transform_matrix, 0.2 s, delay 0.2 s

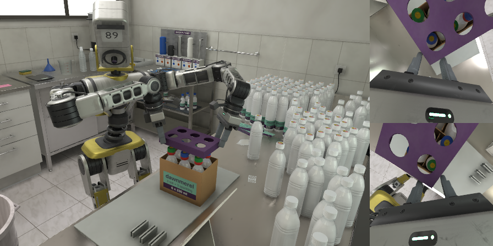R 350 28 237, 9 19 -98, 90 -43 0, 45. L 484 201 229, -12 -27 -96, -90 44 -1, 45. Base. Camera 1136 -494 687, -72 58 -38, 62 79 3
right matrix: 0.425 0.901 0.089 0.350 0.881 -0.435 0.186 0.028 0.206 -0.001 -0.979 0.237; gripper: 0.045
left matrix: -0.420 -0.899 -0.123 0.484 -0.858 0.438 -0.270 0.201 0.296 -0.008 -0.955 0.229; gripper: 0.045
base: 0.000 0.000 0.000

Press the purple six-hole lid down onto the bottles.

right matrix: 0.421 0.902 0.099 0.358 0.884 -0.432 0.180 0.021 0.205 0.011 -0.979 0.211; gripper: 0.034
left matrix: -0.418 -0.900 -0.122 0.490 -0.855 0.435 -0.283 0.192 0.308 -0.014 -0.951 0.202; gripper: 0.044
